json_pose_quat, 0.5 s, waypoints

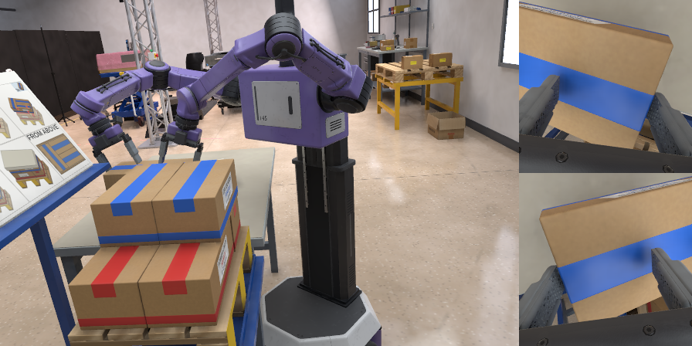R 535 -299 220, -22 27 -94, -56 75 35, 94. L 430 -158 215, 21 -28 -94, -56 75 -35, 94. Base. Camera 1110 863 565, -67 -67 -32, -68 73 -9
{"right": {"position": [0.535, -0.299, 0.220], "rotation": [0.060, 0.311, -0.934, -0.167], "gripper": 0.094}, "left": {"position": [0.430, -0.158, 0.215], "rotation": [0.058, -0.311, 0.934, -0.168], "gripper": 0.094}, "base": [0.000, 0.000, 0.000]}

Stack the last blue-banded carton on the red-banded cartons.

{"right": {"position": [0.531, -0.291, 0.358], "rotation": [0.064, 0.315, -0.928, -0.187]}, "left": {"position": [0.435, -0.164, 0.357], "rotation": [0.063, -0.310, 0.929, -0.190]}}
